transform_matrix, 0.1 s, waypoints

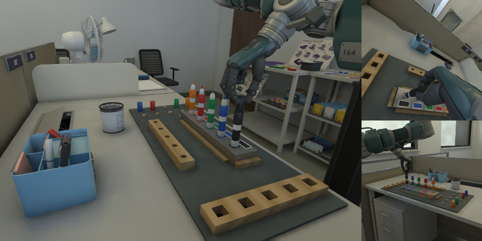R 504 -1 171, -3 1 -100, 95 -30 -4, 12, tips 15 35 125, 22 62 124, 3 63 122, -10 40 66, -21 39 59. Base. Camera 840 393 304, -38 -85 -36, -92 40 3
matrix: 0.297 0.954 -0.033 0.504 0.955 -0.297 0.015 -0.001 0.004 -0.036 -0.999 0.171; gripper: 0.012; thumb: 0.015 0.035 0.125; index: 0.022 0.062 0.124; middle: 0.003 0.063 0.122; ring: -0.010 0.040 0.066; little: -0.021 0.039 0.059
base: 0.000 0.000 0.000

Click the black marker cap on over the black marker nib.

matrix: 0.297 0.955 -0.020 0.504 0.955 -0.297 0.008 -0.002 0.002 -0.021 -1.000 0.168; gripper: 0.000; thumb: 0.015 0.051 0.120; index: 0.021 0.055 0.121; middle: 0.004 0.057 0.120; ring: -0.010 0.040 0.065
base: 0.000 0.000 -0.001
